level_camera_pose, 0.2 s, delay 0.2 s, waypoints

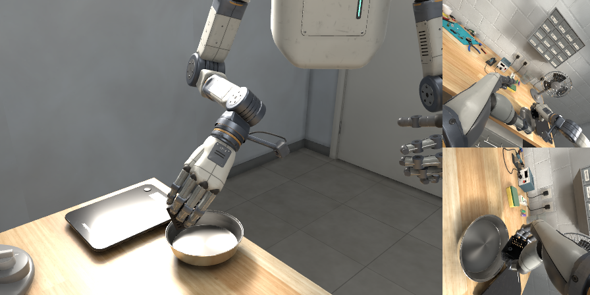R -59 415 655, -53 85 3, -14 -5 -99, 48, tips 15 14 124, 21 78 126, 4 75 126, -12 72 122, -27 73 109. L 279 235 574, -92 22 33, 33 -5 94, 96, tips 15 12 123, 21 -106 124, 4 -106 125, -13 -107 122, -28 -104 102. Camera 506, 0 40 92, 100 1 0
R485604414447585503486495401048t500500500i500500500m500500500r500500500l500500500 L570559393408522533533495594096t500500500i500500500m500500500r500500500l500500500

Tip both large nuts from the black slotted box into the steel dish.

R483606415426567510491506401033t498515498i500494499m500493498r500499500
